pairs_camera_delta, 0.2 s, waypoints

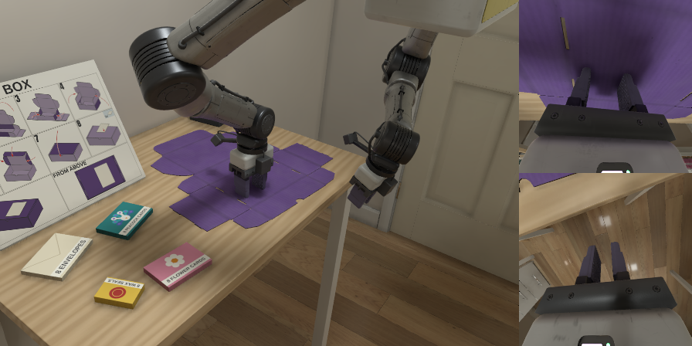R 231 55 1079, -29 68 68, 70 -34 63, 20. L -21 32 1119, -5 86 51, 70 -33 63, 45. Base. Camera 1408, 5 -86 -51

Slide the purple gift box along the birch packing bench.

R: position x=+2 y=+0 z=-1 rotation rx=+0.0 ry=+0.0 rz=-0.1 | L: position x=+17 y=+11 z=-4 rotation rx=-0.1 ry=+0.1 rz=-0.2 | base forward=+0 left=+0 turn_left=+0.0
